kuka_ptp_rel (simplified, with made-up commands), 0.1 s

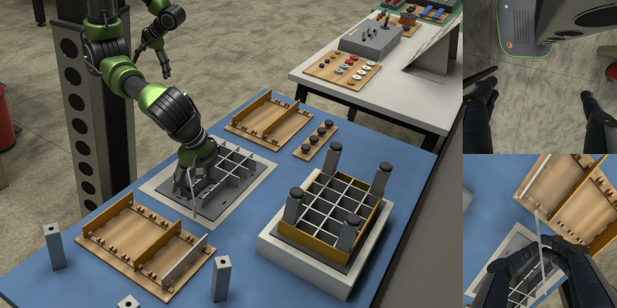R joints 33 -5 105 -148 84 -65, 416 -383 122, -5 -5 -100, -84 -54 7, 0, tips 0 -7 144, 12 7 146, -12 7 146. L joints 3 -62 122 -4 -106 -5, -49 223 78, -10 0 -99, -99 5 10, 126, tips 0 75 145, 12 -74 147, -12 -74 147. Torso joints 788. Base. Camera 727 -1098 822, -24 77 -60, 93 36 9

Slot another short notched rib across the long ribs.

R: PTP_REL {A1 -1.64, A2 -0.18, A3 0.18, A4 0.49, A5 1.70, A6 -1.78}
L: PTP_REL {A1 0.07, A2 0.01, A3 0.00, A4 -0.06, A5 -0.01, A6 -0.06}
